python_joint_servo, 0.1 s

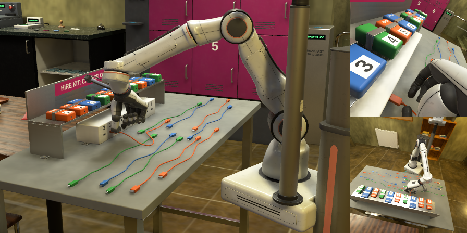R joints -42 23 94 -66 85 104, 592 279 856, 17 7 -98, 40 -92 0, 9, tips 24 45 155, 25 89 157, 9 62 106, -14 57 94, -30 56 85. Torso joints 360. Base. Camera -793 1290 1401, 71 -65 -28, -68 -73 0
arm.servo_j([-0.733, 0.402, 1.641, -1.143, 1.488, 1.808])
arm.gripper.move(0.009)
arm.move_thumb(0.024, 0.045, 0.155)
arm.move_index(0.025, 0.089, 0.157)
arm.move_middle(0.009, 0.062, 0.106)
arm.move_ring(-0.014, 0.057, 0.094)
arm.move_little(-0.030, 0.056, 0.085)
torso.move(0.360)
base.move(0.000, 0.000, 0.000)

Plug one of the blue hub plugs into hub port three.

arm.servo_j([-0.743, 0.343, 1.665, -1.155, 1.596, 1.813])
arm.gripper.move(0.010)
arm.move_thumb(0.024, 0.044, 0.155)
arm.move_middle(0.009, 0.062, 0.105)
arm.move_little(-0.030, 0.056, 0.084)
